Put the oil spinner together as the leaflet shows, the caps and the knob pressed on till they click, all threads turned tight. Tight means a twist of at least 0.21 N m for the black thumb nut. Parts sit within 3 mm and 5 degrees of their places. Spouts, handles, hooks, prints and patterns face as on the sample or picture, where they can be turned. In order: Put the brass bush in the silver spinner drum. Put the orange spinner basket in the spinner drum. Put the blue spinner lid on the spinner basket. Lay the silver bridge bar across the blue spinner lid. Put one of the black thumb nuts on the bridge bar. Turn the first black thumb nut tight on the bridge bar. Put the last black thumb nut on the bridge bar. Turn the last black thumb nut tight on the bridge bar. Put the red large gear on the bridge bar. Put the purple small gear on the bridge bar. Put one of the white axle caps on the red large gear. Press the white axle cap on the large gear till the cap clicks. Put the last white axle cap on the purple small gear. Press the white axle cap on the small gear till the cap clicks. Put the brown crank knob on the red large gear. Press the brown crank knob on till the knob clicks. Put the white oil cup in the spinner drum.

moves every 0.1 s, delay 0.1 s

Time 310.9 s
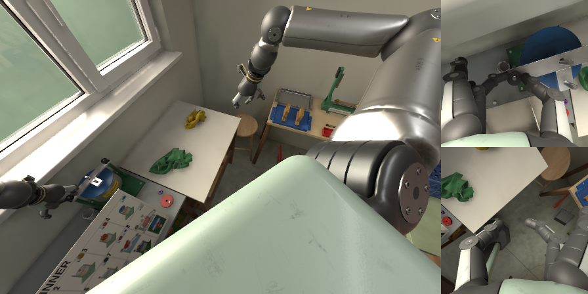C557 R525611379486597522585500553037t500472645i523602629m500526646r477602629e601533333 L344656288474594521570503571019t500520644i523416643m500483646r477420644e362550208

L502499497505512505500i500502501
L502499497503508504500i500505503
hold
hold
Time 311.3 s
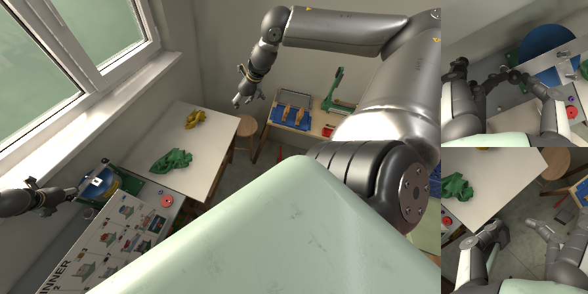C557 R525611379486597522585500553037t500472645i523602629m500526646r477602629e601533334 L344656288473592529578503562019t500520644i523418644m500483646r477422645e362551202

L502497498499498499500t500483493i500501500m500526489
L502496498498495498500t500494498i500499499m500509497
L502495499496491496500t500501500i500498499m500501500
L502495499494486494500m500500499
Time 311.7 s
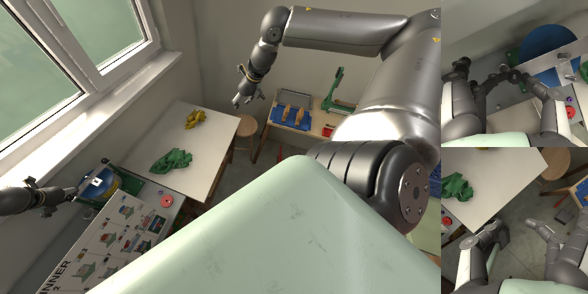C557 R525611379486597522585500553037t500472645i523602629m500526646r477602629e601533333 L344655287473593526575503566021t500521644i523420644m500482646r477423645e362550203

L502496500495478494500m500500499
L501498501497470496500t500501499m500500499e503499532
L501501501498467498500t500503500m500498500
L500502501499469499500m500497500
